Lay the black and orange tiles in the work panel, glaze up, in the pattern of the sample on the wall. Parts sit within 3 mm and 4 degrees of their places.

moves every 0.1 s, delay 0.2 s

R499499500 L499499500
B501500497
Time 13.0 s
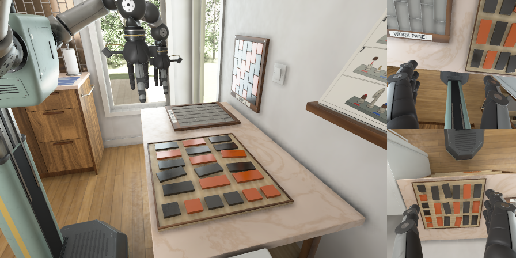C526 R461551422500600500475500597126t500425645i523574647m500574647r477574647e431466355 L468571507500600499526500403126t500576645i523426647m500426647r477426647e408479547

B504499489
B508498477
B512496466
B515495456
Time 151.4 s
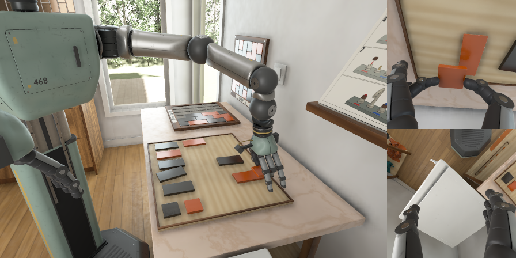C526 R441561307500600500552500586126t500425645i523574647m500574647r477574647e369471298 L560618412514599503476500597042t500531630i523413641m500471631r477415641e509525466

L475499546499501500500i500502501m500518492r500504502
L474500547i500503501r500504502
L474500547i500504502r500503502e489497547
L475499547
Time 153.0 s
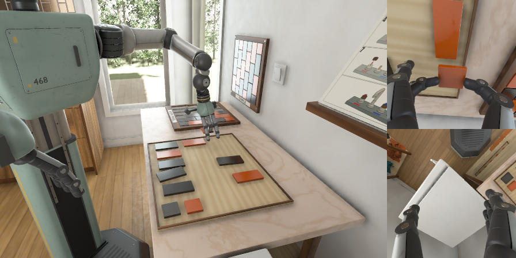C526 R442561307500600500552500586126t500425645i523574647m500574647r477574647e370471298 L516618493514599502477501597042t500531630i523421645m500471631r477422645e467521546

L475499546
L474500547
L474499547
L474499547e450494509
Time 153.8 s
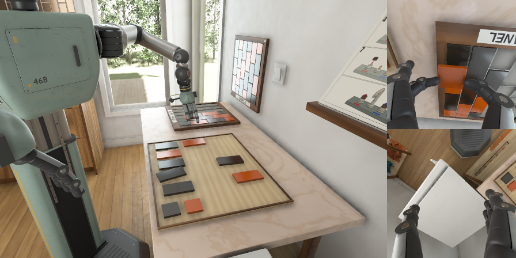C526 R441561307500600500552500586126t500425645i523574647m500574647r477574647e370471298 L495619534514599501476503597042t500531630i523421645m500471631r477422645e423516558

L478504540500500500500
L486503525
hold
L499499500
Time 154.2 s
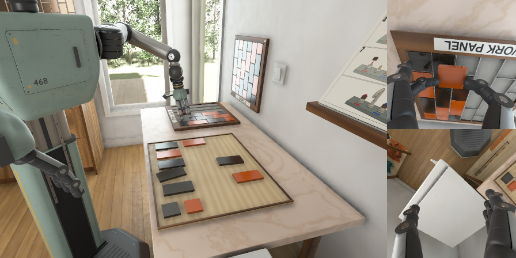C526 R441561307500600500552500586126t500425645i523574647m500574647r477574647e370471298 L486620550514599500476503597042t500531630i523421645m500471631r477422645e412514557

hold
L498499501
L494500508
L491502515
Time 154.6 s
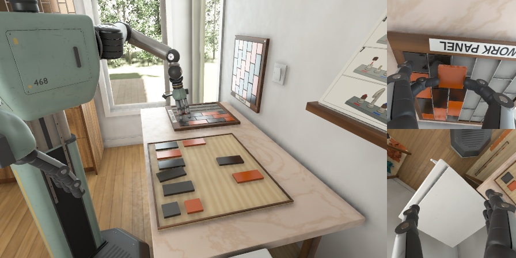C526 R442561307500600500552500586126t500425645i523574647m500574647r477574647e370471298 L486621550514599501476503597042t500531630i523421645m500471631r477422645e412514557

L492502513
L495502507
hold
hold
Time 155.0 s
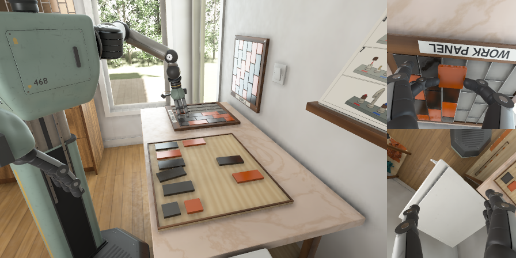C526 R441561307500600500552500586126t500425645i523574647m500574647r477574647e370471298 L483622555514599501476503597042t500531630i523421645m500471631r477422645e410513557

hold
hold
Lt500489495i500493496m500517493r500493497
Li500491495r500490495
Li500491495
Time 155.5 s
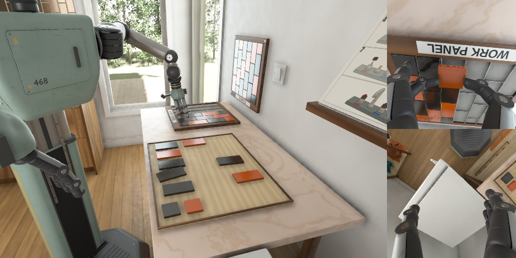C526 R442561307500600500552500586126t500425645i523574647m500574647r477574647e370471298 L483622555514599501476503597042t500531630i523421645m500471631r477422645e410513557

Li500491494r500491494
Li500491494r500491494
Li500491494r500491494
Li500491494r500491494
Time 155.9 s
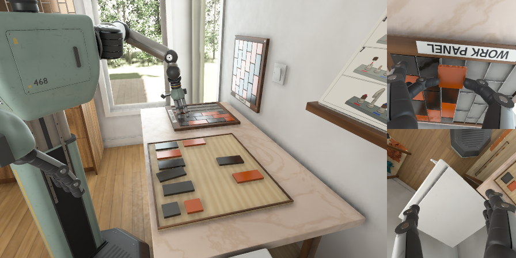C526 R442561307500600500552500586126t500425645i523574647m500574647r477574647e370471298 L483622555514599501476503597042t500531630i523411639m500471631r477411639e410513557

Li500492494r500491493
hold
hold
L499506500
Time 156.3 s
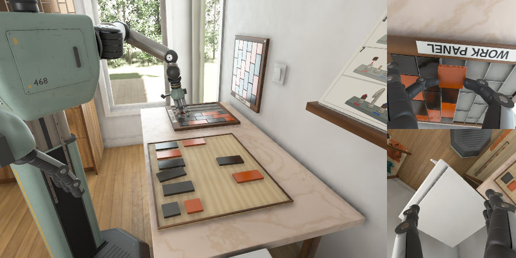C526 R442561307500600500552500586126t500425645i523574647m500574647r477574647e370471298 L483622555514599501476503597042t500531630i523400632m500471631r477400632e410513557

L499512500
L499513501
L499510501
L498508500499500500500
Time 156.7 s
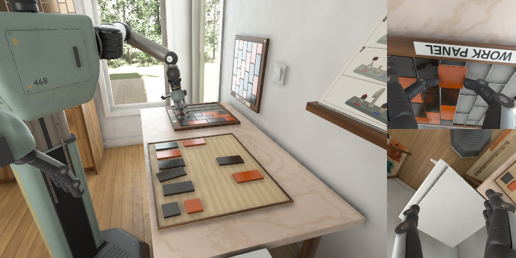C526 R442561307500600500552500586126t500425645i523574647m500574647r477574647e370471298 L483625555514599501476503597042t500531630i523398630m500471631r477398629e411515557

L498506499e502507500
L499503499500500500500
L499501500
L499501500i500498498r500499499
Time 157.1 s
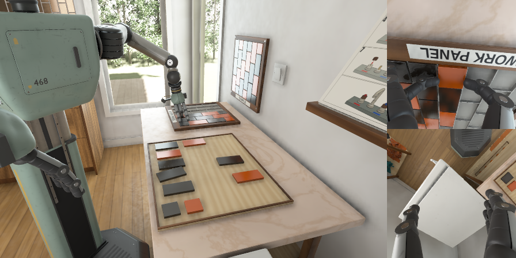C526 R442561307500600500552500586126t500425645i523574647m500574647r477574647e370472298 L483629555514599500476503597042t500531630i523398630m500471631r477398629e412517557

hold
Lm500515494
Lr500499499
Lt500492496m500511496
Lt500497499m500504499
Lt500501500m500500501r500501501
L499500500m500499500
Lt500502500
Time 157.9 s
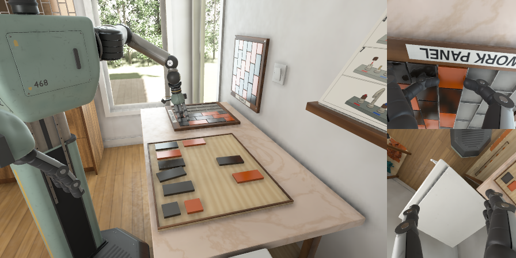C526 R442561307500600500552500586126t500425645i523574647m500574647r477574647e370472298 L483629555514599500476503597042t500531630i523397628m500471631r477396628e412517558

Lt500502500m500498500
Lt500503500m500497500
Lt500503500m500496501
Lt500503500m500496501
hold
